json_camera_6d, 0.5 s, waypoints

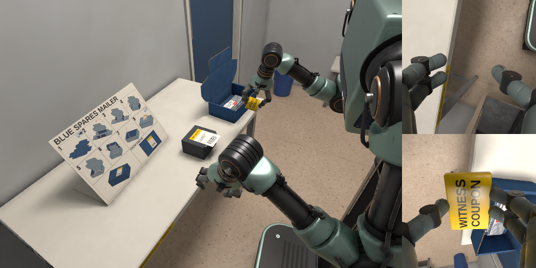R 229 -138 1047, -11 62 78, -92 -36 16, 45, tips 0 -31 145, 12 31 146, -12 30 146. L 42 156 691, -17 47 87, 89 44 -7, 52, tips 0 35 145, 12 -33 147, -12 -34 146. Base. Camera 750, -6 -76 -64
{"right": {"position": [0.229, -0.138, 1.047], "rotation": [-0.379, 0.694, -0.612, -0.918, -0.363, 0.156], "gripper": 0.045, "thumb": [0.000, -0.031, 0.145], "index": [0.012, 0.031, 0.146], "middle": [-0.012, 0.030, 0.146]}, "left": {"position": [0.042, 0.156, 0.691], "rotation": [0.415, -0.765, 0.492, 0.894, 0.442, -0.068], "gripper": 0.052, "thumb": [0.000, 0.035, 0.145], "index": [0.012, -0.033, 0.147], "middle": [-0.012, -0.034, 0.146]}, "base": [0.000, 0.000, 0.000]}

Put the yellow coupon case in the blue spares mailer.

{"right": {"position": [0.226, -0.137, 1.049], "rotation": [-0.383, 0.697, -0.607, -0.918, -0.362, 0.163], "gripper": 0.031, "thumb": [0.000, -0.019, 0.142], "index": [0.012, 0.020, 0.144], "middle": [-0.012, 0.020, 0.144]}, "left": {"position": [0.039, 0.156, 0.692], "rotation": [0.415, -0.766, 0.492, 0.895, 0.440, -0.070], "gripper": 0.052, "thumb": [0.000, 0.035, 0.145], "index": [0.012, -0.034, 0.147], "middle": [-0.012, -0.034, 0.146]}, "base": [-0.019, 0.000, -0.011]}
